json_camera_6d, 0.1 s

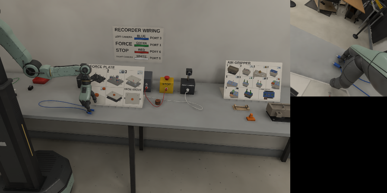R -377 66 1600, 17 69 70, -26 72 -65, 47, tips 20 10 149, 19 102 150, 8 52 89, -13 49 80. Base. Camera 1720, 0 -86 -51
{"arm": {"position": [-0.377, 0.066, 1.600], "rotation": [0.950, 0.072, -0.302, -0.260, 0.717, -0.646], "gripper": 0.047, "thumb": [0.020, 0.010, 0.149], "index": [0.019, 0.102, 0.150], "middle": [0.008, 0.052, 0.089], "ring": [-0.013, 0.049, 0.080]}, "base": [0.000, 0.000, 0.000]}

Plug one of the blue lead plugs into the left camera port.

{"arm": {"position": [-0.379, 0.075, 1.594], "rotation": [0.952, 0.064, -0.299, -0.265, 0.661, -0.702], "gripper": 0.048, "thumb": [0.020, 0.010, 0.149], "index": [0.020, 0.102, 0.150], "middle": [0.008, 0.052, 0.089], "ring": [-0.013, 0.049, 0.080]}, "base": [0.000, 0.000, 0.000]}
